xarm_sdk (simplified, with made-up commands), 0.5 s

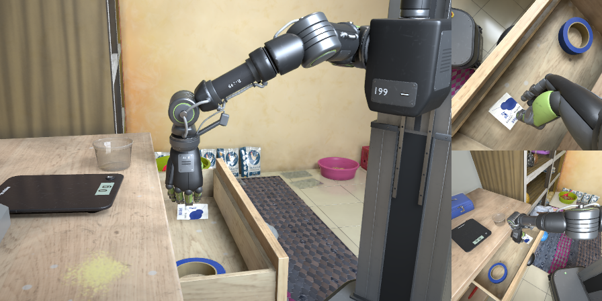R 486 -293 82, -45 -52 -73, 48 55 -69, 20, tips 16 32 113, 25 67 113, 6 69 114, -11 69 112, -28 71 99. Camera 1150 438 473, -70 -66 -28, -69 73 0
arm.set_servo_cartesian([485.7, -292.9, 82.3, -136.6, 0.2, 138.8])
arm.set_gripper_position(203)
arm.move_thumb(15.9, 31.6, 113.3)
arm.move_index(24.9, 66.8, 113.4)
arm.move_middle(6.1, 68.7, 114.1)
arm.move_ring(-11.3, 69.1, 111.6)
arm.move_little(-27.9, 71.0, 99.4)

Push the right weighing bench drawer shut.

arm.set_servo_cartesian([473.4, -289.1, 120.2, -153.2, 3.9, 141.5])
arm.set_gripper_position(212)
arm.move_thumb(16.0, 31.4, 113.3)
arm.move_index(25.3, 68.8, 113.7)
arm.move_middle(6.1, 68.8, 114.1)
arm.move_ring(-11.3, 69.2, 111.6)
arm.move_little(-27.8, 71.0, 99.4)
